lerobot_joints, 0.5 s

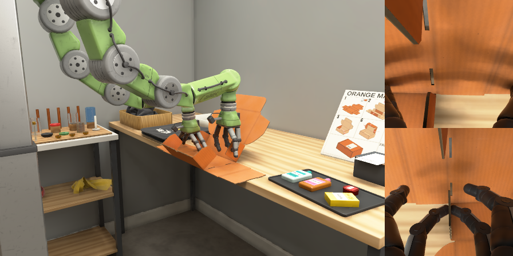R joints -10 19 31 49 138 122 58, 589 -112 885, 1 0 -100, 1 100 0, 80, tips 18 -66 147, 18 30 147, -18 7 146, -18 -5 146. L joints -6 17 23 51 32 -103 -52, 594 141 817, 10 -1 -99, 0 100 -1, 126, tips 18 101 127, 18 -102 128, -18 -100 131, -18 101 129. Torso joints 779. Base. Camera -162 -1004 1211, 54 82 -21, 83 -55 -1
{"right_j1.pos": -9.6, "right_j2.pos": 18.6, "right_j3.pos": 31.2, "right_j4.pos": 49.2, "right_j5.pos": 138.1, "right_j6.pos": 121.8, "right_j7.pos": 58.0, "right_grip.pos": 63, "right_thumb_x.pos": 18.5, "right_thumb_y.pos": -66.2, "right_thumb_z.pos": 147.1, "right_index_x.pos": 18.4, "right_index_y.pos": 29.7, "right_index_z.pos": 147.1, "right_middle_x.pos": -18.4, "right_middle_y.pos": 7.4, "right_middle_z.pos": 146.0, "right_ring_x.pos": -18.4, "right_ring_y.pos": -4.9, "right_ring_z.pos": 146.4, "left_j1.pos": -6.3, "left_j2.pos": 17.0, "left_j3.pos": 22.8, "left_j4.pos": 51.2, "left_j5.pos": 31.8, "left_j6.pos": -102.5, "left_j7.pos": -52.0, "left_grip.pos": 100, "left_thumb_x.pos": 18.4, "left_thumb_y.pos": 101.2, "left_thumb_z.pos": 126.8, "left_index_x.pos": 18.4, "left_index_y.pos": -102.2, "left_index_z.pos": 128.5, "left_middle_x.pos": -18.4, "left_middle_y.pos": -100.5, "left_middle_z.pos": 131.0, "left_ring_x.pos": -18.4, "left_ring_y.pos": 101.0, "left_ring_z.pos": 129.4, "t1.pos": 778.9, "forward.pos": 0.0, "left.pos": 0.0, "turn_left.pos": 0.0}

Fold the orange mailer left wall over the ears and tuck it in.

{"right_j1.pos": -12.4, "right_j2.pos": 14.9, "right_j3.pos": 30.3, "right_j4.pos": 52.0, "right_j5.pos": 139.3, "right_j6.pos": 119.9, "right_j7.pos": 62.0, "right_grip.pos": 64, "right_thumb_x.pos": 18.5, "right_thumb_y.pos": -66.5, "right_thumb_z.pos": 147.0, "right_index_x.pos": 18.4, "right_index_y.pos": 29.8, "right_index_z.pos": 147.0, "right_middle_x.pos": -18.4, "right_middle_y.pos": -28.3, "right_middle_z.pos": 121.4, "right_ring_x.pos": -18.4, "right_ring_y.pos": 30.9, "right_ring_z.pos": 120.7, "left_j1.pos": -6.3, "left_j2.pos": 17.3, "left_j3.pos": 21.8, "left_j4.pos": 50.7, "left_j5.pos": 31.0, "left_j6.pos": -101.0, "left_j7.pos": -52.7, "left_grip.pos": 100, "left_thumb_x.pos": 18.4, "left_thumb_y.pos": 98.1, "left_thumb_z.pos": 128.5, "left_index_x.pos": 18.4, "left_index_y.pos": -98.5, "left_index_z.pos": 130.6, "left_middle_x.pos": -18.4, "left_middle_y.pos": -106.7, "left_middle_z.pos": 119.8, "left_ring_x.pos": -18.4, "left_ring_y.pos": 104.1, "left_ring_z.pos": 127.4, "t1.pos": 778.1, "forward.pos": 0.0, "left.pos": 0.1, "turn_left.pos": 0.0}
